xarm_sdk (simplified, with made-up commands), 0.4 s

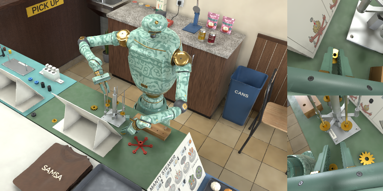R 434 -132 130, 25 65 -72, 94 -35 1, 24. L 576 116 19, 11 -69 -71, -98 -17 1, 12. Base. Camera 1607 845 1356, -67 -39 -63, -54 84 6
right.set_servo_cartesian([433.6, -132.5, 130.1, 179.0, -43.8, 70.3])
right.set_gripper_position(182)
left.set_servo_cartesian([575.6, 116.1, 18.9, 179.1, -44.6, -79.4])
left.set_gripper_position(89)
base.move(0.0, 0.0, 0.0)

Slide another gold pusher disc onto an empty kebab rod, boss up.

right.set_servo_cartesian([433.2, -185.9, 127.5, 179.4, -44.2, 70.0])
left.set_servo_cartesian([575.8, 116.2, 18.4, 179.1, -44.6, -79.3])
left.set_gripper_position(0)
